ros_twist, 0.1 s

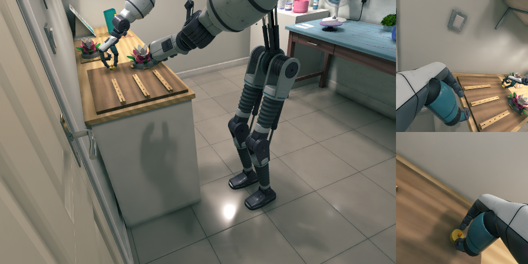R 647 -646 852, 0 0 -100, 100 -4 0, 11, tips 21 36 153, 23 81 155, 9 54 93. L 512 112 1079, -25 -79 -57, -97 20 14, 16, tips 22 -32 153, 23 -83 155, 9 -55 92. Base. Camera 791 1078 1398, -31 -77 -56, -91 41 -7

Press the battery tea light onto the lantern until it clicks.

right_twist: {linear: {x: 0.000, y: 0.000, z: 0.000}, angular: {x: 0.00, y: 0.00, z: 0.00}}
right_gripper: {position: 0.011}
right_thumb: {thumb_x: 0.000, thumb_y: 0.000, thumb_z: 0.000}
right_index: {index_x: 0.000, index_y: 0.000, index_z: 0.000}
right_middle: {middle_x: 0.000, middle_y: 0.000, middle_z: 0.000}
left_twist: {linear: {x: 0.000, y: 0.000, z: 0.000}, angular: {x: 0.00, y: 0.00, z: 0.00}}
left_gripper: {position: 0.017}
left_thumb: {thumb_x: 0.000, thumb_y: 0.000, thumb_z: 0.000}
left_index: {index_x: 0.000, index_y: 0.000, index_z: 0.000}
left_middle: {middle_x: 0.000, middle_y: 0.000, middle_z: 0.000}
cmd_vel: {linear: {x: 0.000, y: 0.000}, angular: {z: 0.00}}
